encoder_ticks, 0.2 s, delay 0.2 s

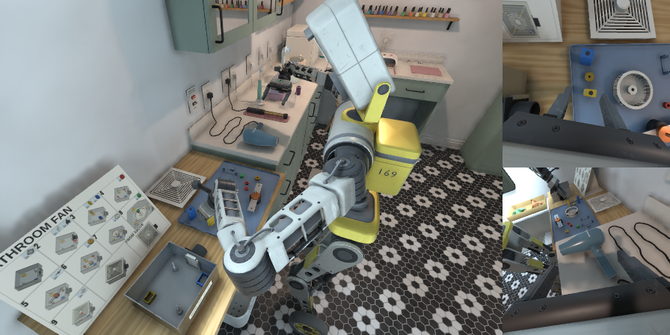R joints 72 72 -69 50 -42 100 -98, 442 -464 241, 14 81 -57, 98 -17 0, 110. L joints 72 65 -93 118 -127 57 48, 454 237 92, 45 -13 -88, -28 -96 0, 52. Torso joints 457. Base. Camera 101 685 773, 29 -71 -64, -93 -38 0
2873,2871,1257,2617,1567,3191,933,110,2873,2786,987,3395,605,2693,2594,52,457,0,0,2048

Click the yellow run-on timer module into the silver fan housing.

2873,2871,1257,2617,1567,3191,932,110,2845,2745,994,3393,522,2717,2712,52,457,0,0,2048
